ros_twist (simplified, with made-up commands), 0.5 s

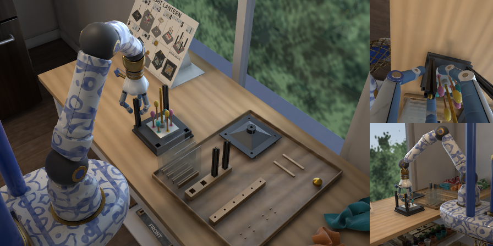R 420 236 121, -3 2 -100, 96 -29 -3, 30, tips 0 -23 147, 21 12 147, -19 11 146. Base. Camera -152 -791 1135, 45 58 -68, 79 -61 0

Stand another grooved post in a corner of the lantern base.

twist: {linear: {x: 0.000, y: 0.000, z: 0.038}, angular: {x: 0.00, y: 0.00, z: 0.00}}
gripper: {position: 0.034}
thumb: {thumb_x: 0.000, thumb_y: 0.000, thumb_z: 0.000}
index: {index_x: 0.000, index_y: 0.000, index_z: 0.000}
middle: {middle_x: -0.002, middle_y: 0.002, middle_z: 0.000}
cmd_vel: {linear: {x: 0.000, y: 0.000}, angular: {z: 0.000}}
